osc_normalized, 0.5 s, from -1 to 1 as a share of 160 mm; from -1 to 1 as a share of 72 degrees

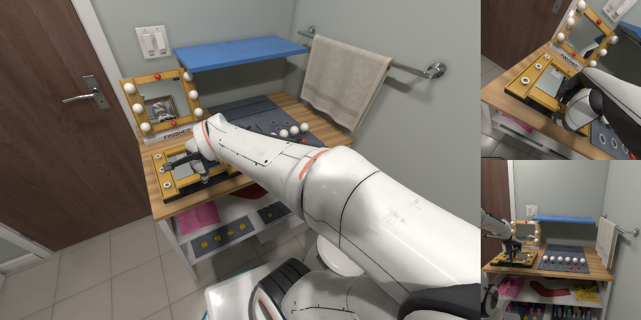R 484 105 68, 3 0 -100, 99 13 3, 28, tips 21 42 176, 34 91 178, 9 91 177, -14 60 80, -31 60 72. Base. Head -20 45. Camera 17 129 584, 67 -24 -71, -34 -94 0

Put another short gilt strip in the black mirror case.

[0.019, 0.005, -0.047, 0.007, 0.114, 0.010, 0.80, 0.000, 0.000, 0.000, 0.000, 0.000, 0.000, 0.000, 0.000, 0.000, 0.000, 0.000, 0.000, 0.000, 0.000, 0.000, 0.000, 0.000, 0.000, 0.000, 0.000]
